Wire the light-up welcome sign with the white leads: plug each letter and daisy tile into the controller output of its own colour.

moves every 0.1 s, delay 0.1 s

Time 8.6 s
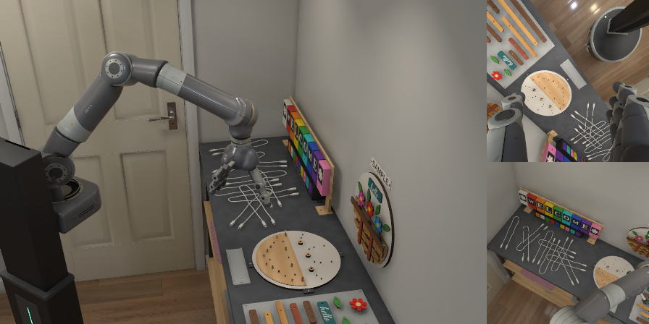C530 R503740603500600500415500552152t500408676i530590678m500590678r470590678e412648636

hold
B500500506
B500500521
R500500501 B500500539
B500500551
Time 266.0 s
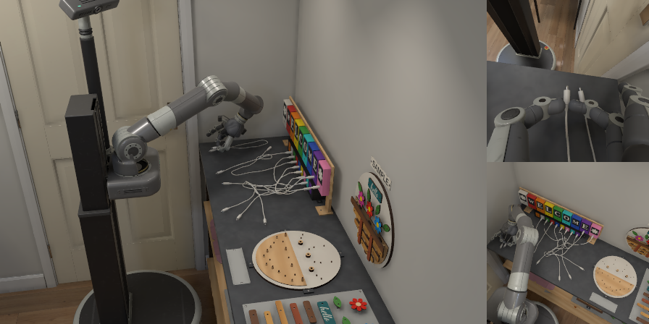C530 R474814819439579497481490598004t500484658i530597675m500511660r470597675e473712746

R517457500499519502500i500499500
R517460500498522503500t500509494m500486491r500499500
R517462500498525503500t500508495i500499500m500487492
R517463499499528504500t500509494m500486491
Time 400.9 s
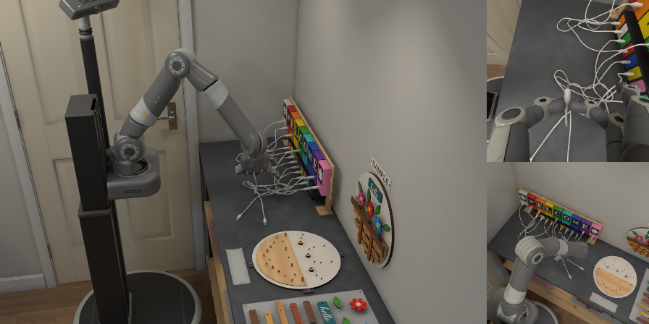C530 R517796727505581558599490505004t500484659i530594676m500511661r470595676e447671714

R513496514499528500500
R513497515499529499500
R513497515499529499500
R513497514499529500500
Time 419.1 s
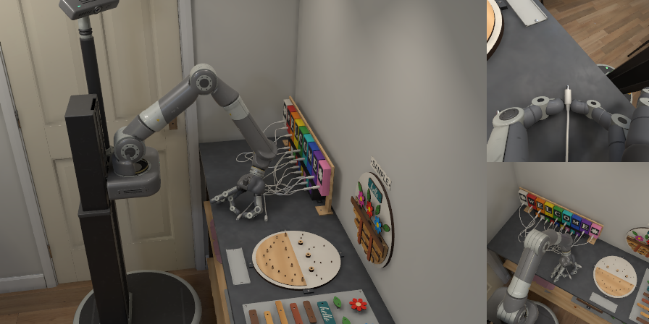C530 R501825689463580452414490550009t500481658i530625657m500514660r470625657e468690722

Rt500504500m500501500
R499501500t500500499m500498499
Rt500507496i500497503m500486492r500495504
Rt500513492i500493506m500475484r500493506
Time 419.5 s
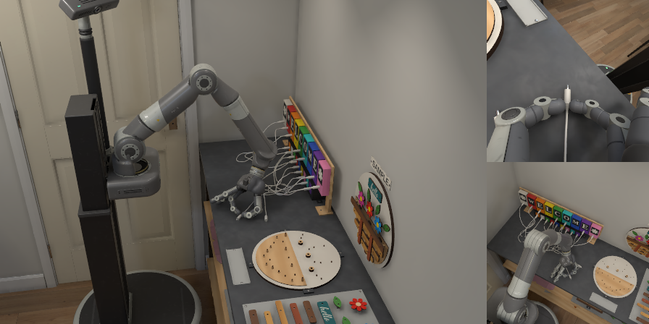C530 R501825689463580452414490550005t500484658i530625657m500512660r470625657e468690722

Rt500518489i500491508m500470478r500493506
R500500499t500518488i500492506m500471478r500492506
R500496499t500520487i500492506m500470477r500492506
R500491499i500492506r500492506
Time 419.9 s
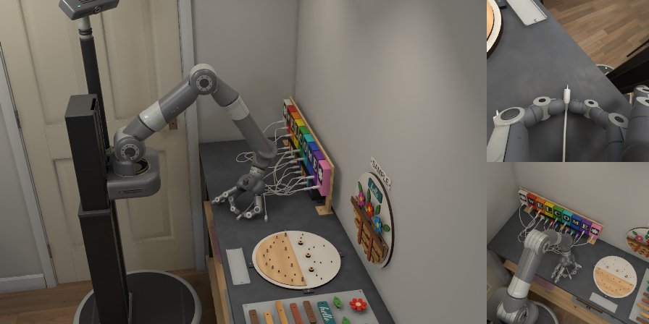C530 R501825689463580453414489550004t500483658i530617664m500511660r470621660e468690722

R500488500i500492505r500492506
R499488500t500518488i500492505m500472480r500492505
R500489500t500514491i500493504m500476485r500492505
R500490500t500511493i500492505m500481489r500492505
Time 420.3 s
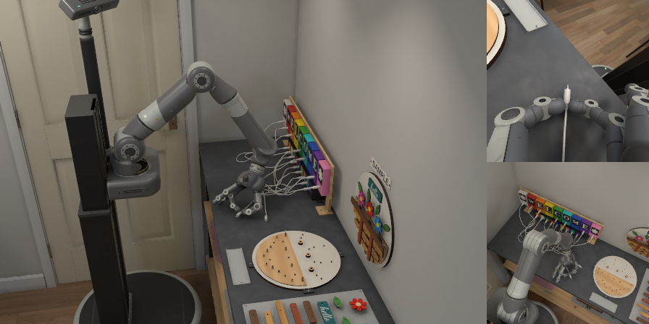C530 R501820689463580452414490550004t500484658i530606671m500511660r470611667e465688722

R500494500t500510494i500493504m500484490r500492505
Ri500496502r500492505
Ri500500499r500491504
Ri500500499
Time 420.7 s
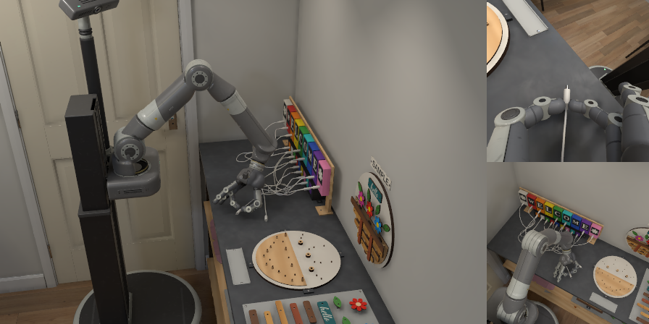C530 R501817689463580452414490550004t500483659i530599675m500510661r470601673e464686721

R501498502500504500500i500498500r500496502
R504490508500515500500i500496502e504504500
R506482512500524500500
R507480514501527500500t500511493m500482489
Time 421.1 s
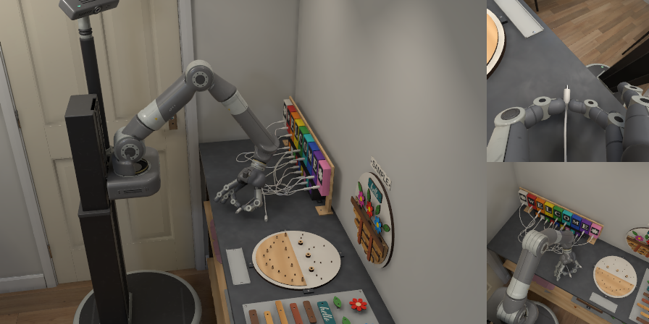C530 R501815691458580456420490559004t500483659i530597675m500510661r470595676e465687721

R506480514501528500500t500513491m500479486
R506479513500529500500t500515490m500477484
R506480514500528500500t500517489m500474481
R506481515501528500500t500519487m500471478
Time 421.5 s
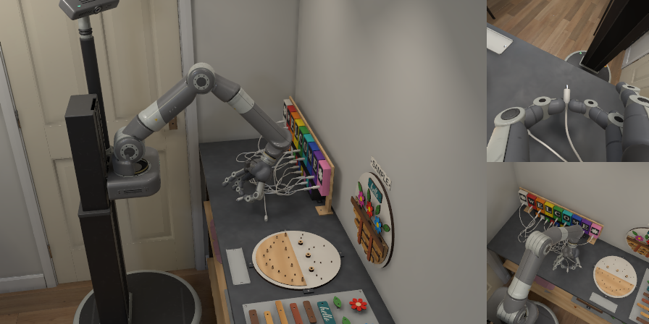C530 R504806698444580478451490587004t500483659i530595676m500510661r470595677e466688718

R507483517501528500500t500520486m500470476
R507485520500528500500
R506487523500528500500
R507488525501528500500e496496499
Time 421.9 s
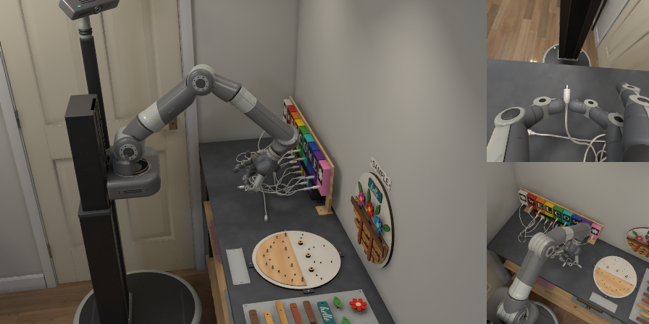C530 R507799706441580503492490599004t500484659i530595676m500511661r470595677e467688714

R507490526501528500500
R507491528500528499500
R507491529500527499500
R506490528501527499500
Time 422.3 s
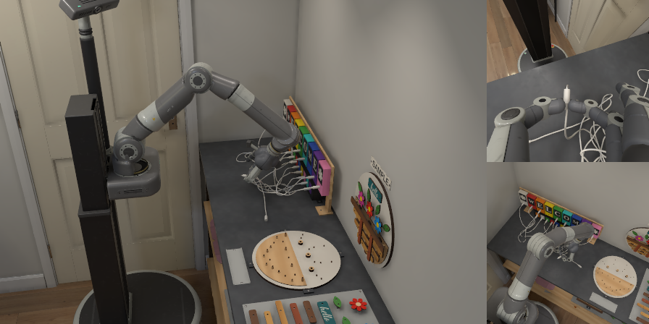C530 R511794719448581528535490593004t500484659i530595676m500511661r470595677e464685714

R506491528501528499500
R506490528500528500500
R506490529500528500500e480484512
R506491529500528499500e477483514
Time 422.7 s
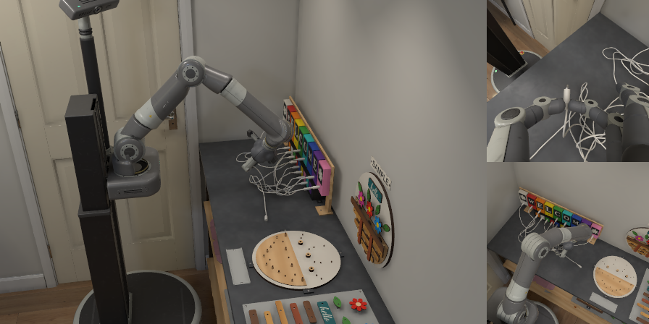C530 R514789732465581547570490570004t500484659i530595676m500511661r470595677e458679716

R505491530500528499500
R505491530500527499500
R505493532499527499500
R504495536499528499500
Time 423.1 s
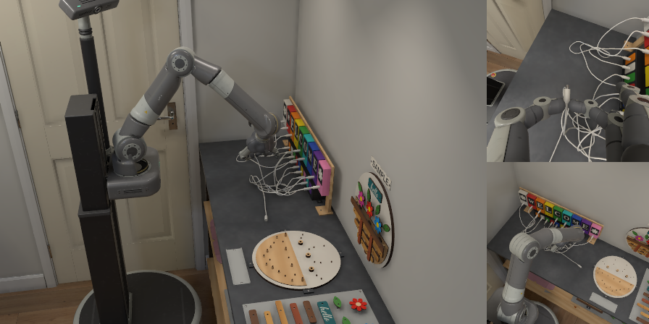C530 R518785745488581557593490534004t500484659i530595676m500511661r470595677e447672722

R503496539500528499500
R503498541499528499500
R503499543499528500500
R503500545499528499500
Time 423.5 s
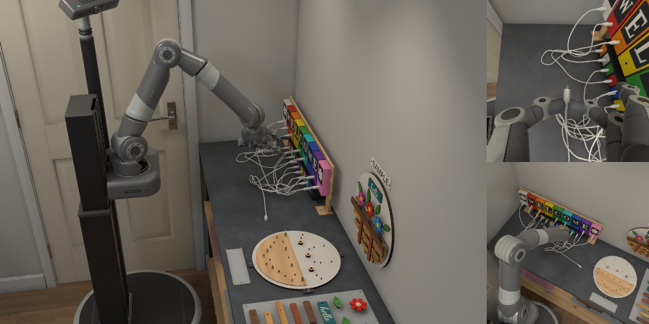C530 R520784762513582556599490492004t500484659i530595676m500511661r470595677e434666728

R503500544499527499500
R503500540499525499500e480499521
R504501536499523499500e482502525
R507503530499523499500
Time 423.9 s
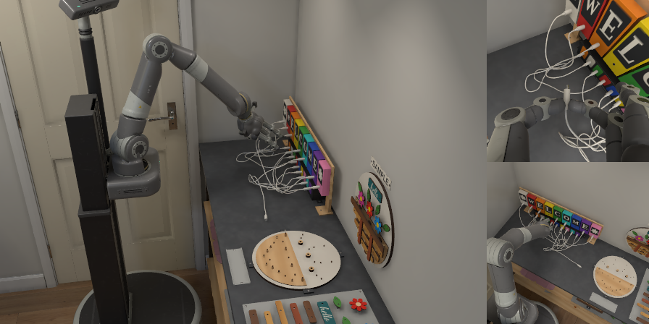C530 R523784781534582545587490452004t500484659i530595676m500511661r470595677e424664736

R511505524499524499500
R517506516500524500500
R522509507500525500500
R527511499499526499500
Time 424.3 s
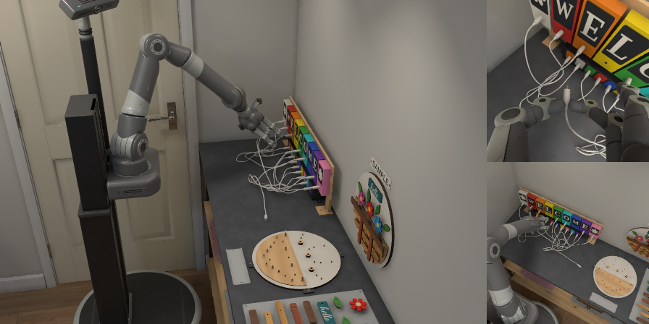C530 R528786791547583530564491424004t500484659i530595676m500511661r470595677e419669751

R530512495499526499500
R531512494499524500500e500544550
R531511494499520500500
R529510495500515499500
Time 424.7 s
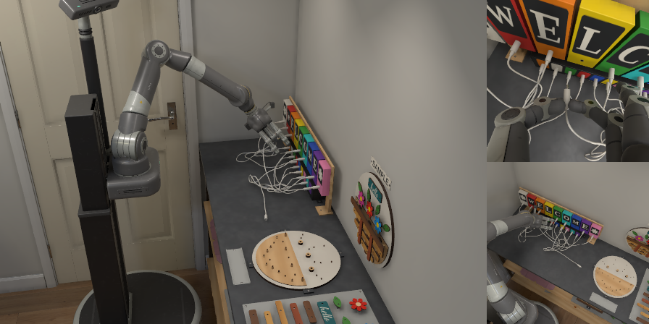C530 R541791789555583509531490405004t500484659i530595676m500511661r470595677e417686775

R525508499500509499500
R519505501
R509503500500501499500t500519487i500499500m500471479r500499500
R502500499t500517488m500474481
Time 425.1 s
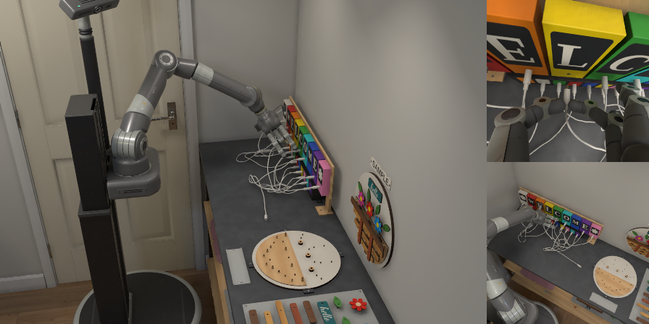C530 R553795788555583500516490402004t500484659i530595676m500511661r470595677e423699784

R499499499500500500500t500514491i500496501m500478486r500496501
Rt500511493i500495502m500483490r500496502
Rt500510494i500498501m500485491r500498501
R500500500t500510493i500514493r500515493
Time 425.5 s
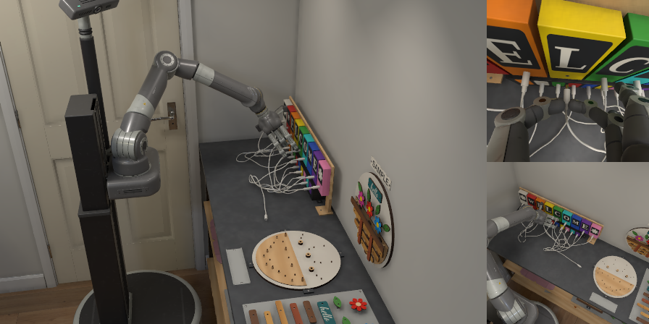C530 R553795787556583500515490402004t500483659i530591677m500510661r470591678e423699784

Ri500518491r500518490
Ri500518490r500518490
Ri500517489r500517488
Ri500516488r500516489
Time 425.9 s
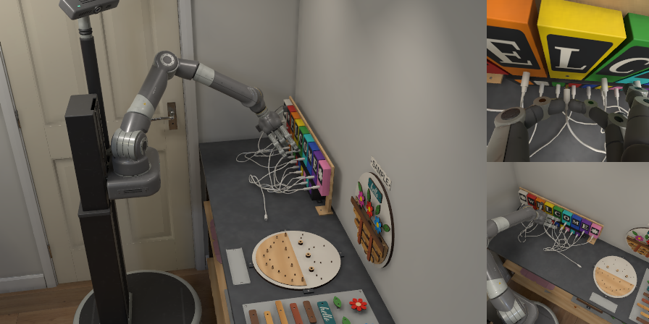C530 R553795787556583500515490402004t500483658i530607670m500511661r470607670e423699784

Ri500513490r500513490
Ri500509493r500509493
R500500501i500505496
hold
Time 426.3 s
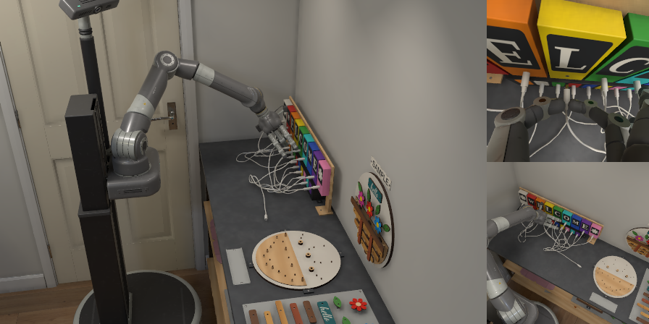C530 R553795787556583500515490402004t500483658i530624657m500511661r470624658e423699784

hold
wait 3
R500499499
hold
R500499500
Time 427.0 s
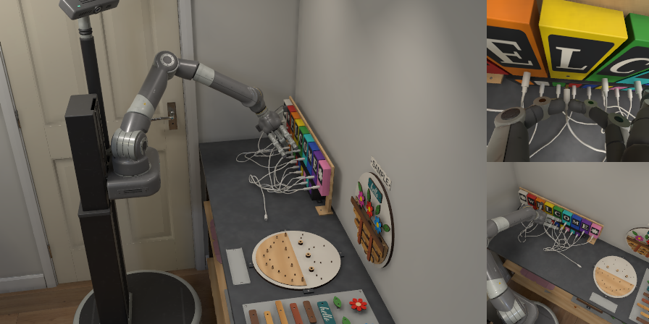C530 R553795788556583500515490402004t500483658i530626656m500511661r470626655e423699784

hold
hold
R507499501
R513499501
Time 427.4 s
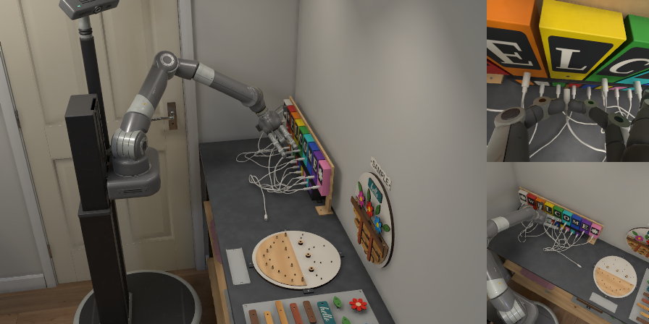C530 R554794788556583500515490402004t500483658i530626656m500511661r470626655e424700784

R512500501
R508500501
R504499502
R504499501
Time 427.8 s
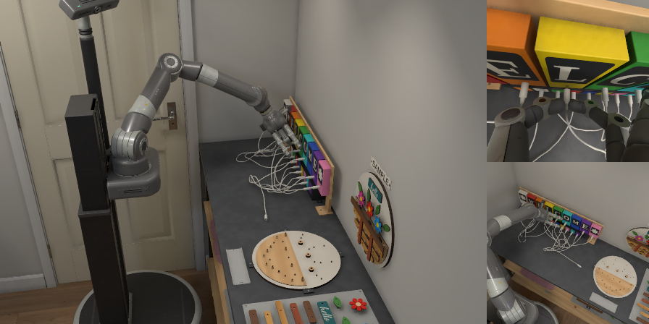C530 R558794788555583500515489402004t500483658i530626656m500511661r470626655e427702784

R504499501
R503500500
R503500500
hold
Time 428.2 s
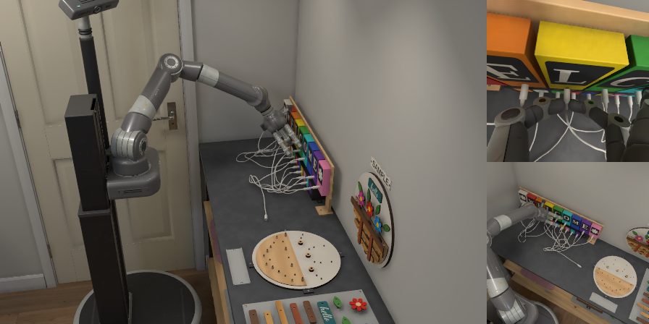C530 R558794789555583500515490402004t500484658i530626656m500511661r470626655e428702784

hold
R502500500t500508495m500488493
Rt500503498m500496498
Rt500499500m500501500
R502500500500500499500t500497500m500502500
R501502500501501496500t500496500m500504500
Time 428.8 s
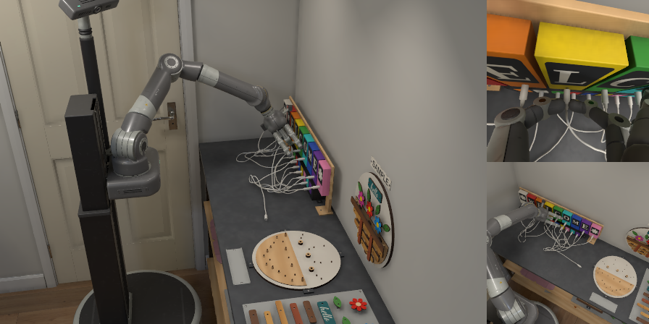C530 R558794789556583500515490402004t500483658i530626656m500511661r470626655e428702784

R501505500502501492500t500495500m500505500
R500506500503500491500t500494500i500499501m500509500r500499501
R500505500502500491500t500496500m500507499
R500502499501501494500t500498500
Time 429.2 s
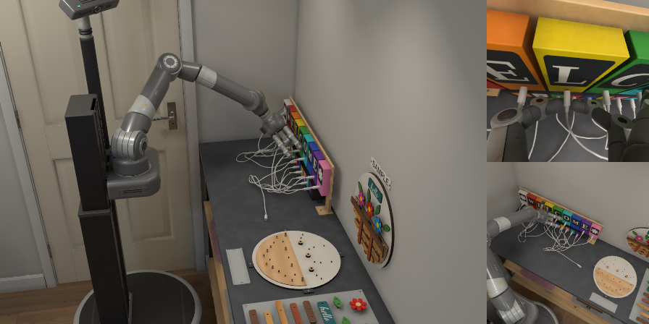C530 R559796789563577501513491401014t500479658i530626656m500516661r470626656e426701784

Rr500499501
hold
hold
Rt500505500m500496500
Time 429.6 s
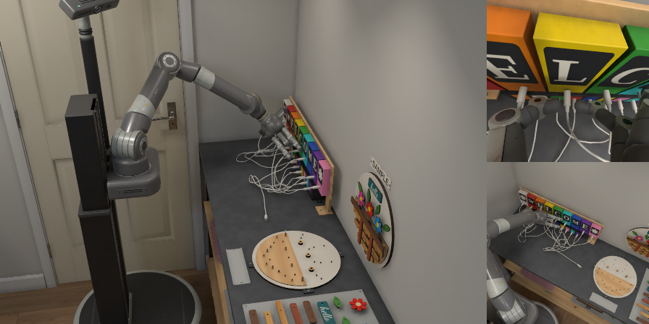C530 R559796789567574502512491401021t500477658i530625657m500521660r470625657e425700784

Rt500506500m500495500
Rm500495500
R500500500t500504500m500495500
Rt500503500m500495500
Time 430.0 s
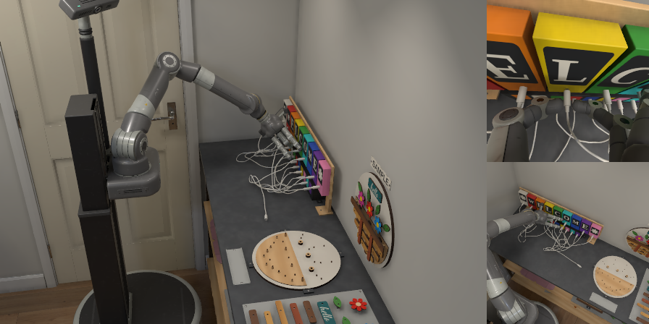C530 R559796789567574501512491401012t500481658i530625657m500517660r470625657e425700784

R500500499t500503500m500495500
Rt500505496i500497503m500490494r500498502
Rt500512492i500493506m500479486r500495505
Rt500517487i500493506m500472478r500491508
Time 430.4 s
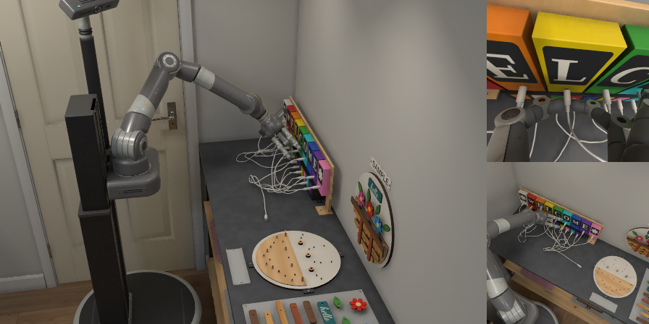C530 R559796788567574501512491401007t500483658i530625657m500514661r470625657e425700784

Rt500516489i500492506m500473481r500491507
Rt500518489i500492506m500472481r500492506
Ri500492506r500492506
Ri500492506r500492505
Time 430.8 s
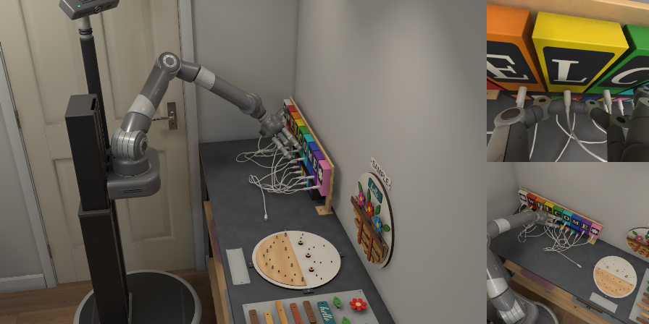C530 R559796789567574501512491401005t500484657i530617663m500512659r470614665e425700784

Rt500518488i500507494r500508493
Ri500516486r500512491
Rr500516488
Ri500512488r500509492
